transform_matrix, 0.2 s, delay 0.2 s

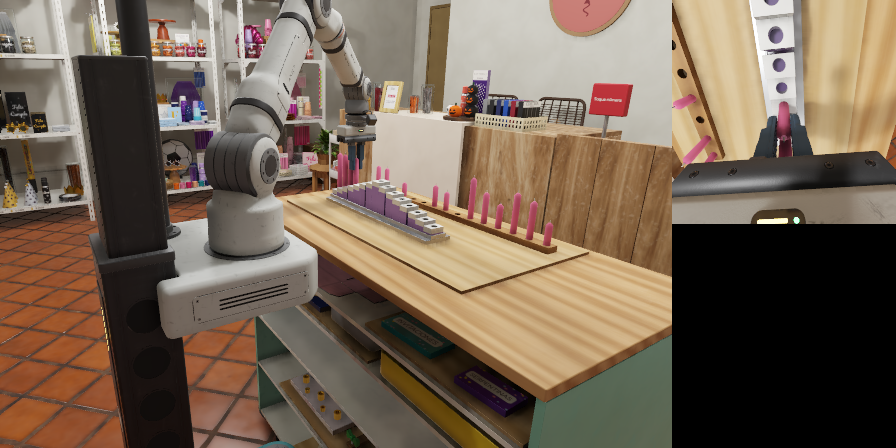R 544 341 139, 1 0 -100, -100 1 -1, 15. Base. Camera -245 -820 409, 50 81 -31, 85 -52 1
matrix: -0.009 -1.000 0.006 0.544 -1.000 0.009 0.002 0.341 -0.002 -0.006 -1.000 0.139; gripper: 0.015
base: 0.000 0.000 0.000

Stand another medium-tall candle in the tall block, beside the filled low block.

matrix: -0.010 -1.000 0.005 0.544 -1.000 0.010 0.002 0.341 -0.002 -0.005 -1.000 0.138; gripper: 0.032
